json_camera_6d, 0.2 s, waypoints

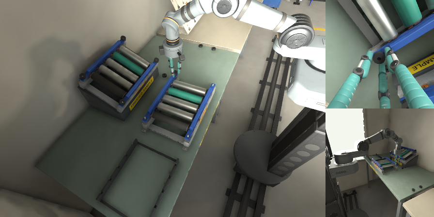R 69 -211 1031, 10 59 80, -35 78 -52, 34. Base. Camera 799, -10 -59 -80
{"arm": {"position": [0.069, -0.211, 1.031], "rotation": [0.932, 0.229, -0.279, -0.348, 0.777, -0.524], "gripper": 0.034}, "base": [0.000, 0.000, 0.000]}

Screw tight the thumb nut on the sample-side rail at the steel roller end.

{"arm": {"position": [0.069, -0.212, 1.031], "rotation": [0.990, -0.143, -0.018, 0.104, 0.795, -0.598], "gripper": 0.034}, "base": [0.000, 0.000, 0.000]}
